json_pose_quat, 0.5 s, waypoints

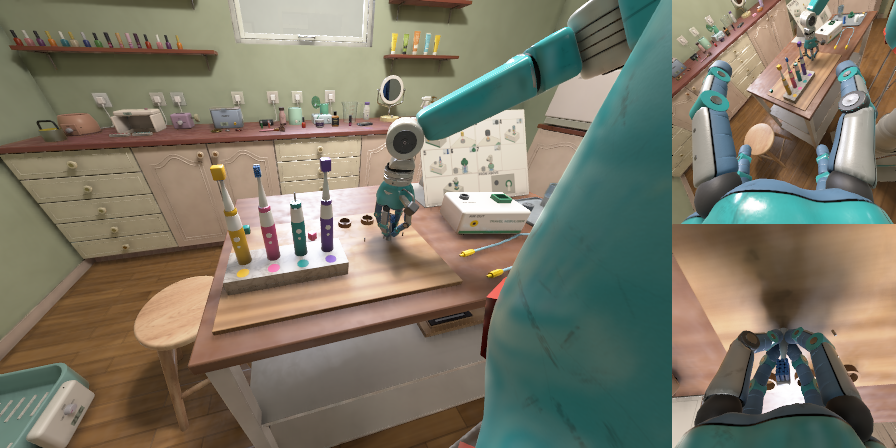R 330 -491 39, 0 0 -100, 100 3 0, 9, tips 0 -11 124, 10 0 124, 0 11 124, -12 0 124. L 398 173 420, 14 -91 -40, -86 -31 40, 126, tips 0 73 123, 73 0 123, 0 -73 123, -73 0 123. Base. Head -49 33. Camera 134 -67 348, 55 -63 -55, -75 -66 0
{"right": {"position": [0.330, -0.491, 0.039], "rotation": [0.002, -0.695, -0.719, 0.001], "gripper": 0.009, "thumb": [0.000, -0.011, 0.124], "index": [0.010, 0.000, 0.124], "middle": [0.000, 0.011, 0.124], "ring": [-0.012, 0.000, 0.124]}, "left": {"position": [0.398, 0.173, 0.420], "rotation": [0.440, 0.740, -0.389, 0.328], "gripper": 0.126, "thumb": [0.000, 0.073, 0.123], "index": [0.073, 0.000, 0.123], "middle": [0.000, -0.073, 0.123], "ring": [-0.073, 0.000, 0.123]}, "base": [0.000, 0.000, 0.000], "head": [-0.854, 0.577]}

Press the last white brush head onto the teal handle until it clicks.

{"right": {"position": [0.331, -0.491, 0.050], "rotation": [0.001, -0.694, -0.720, 0.004], "gripper": 0.000, "thumb": [0.000, 0.002, 0.117], "index": [-0.005, 0.000, 0.114], "middle": [0.000, -0.007, 0.114], "ring": [0.005, 0.000, 0.114]}, "base": [-0.001, 0.000, -0.001], "head": [-0.851, 0.576]}
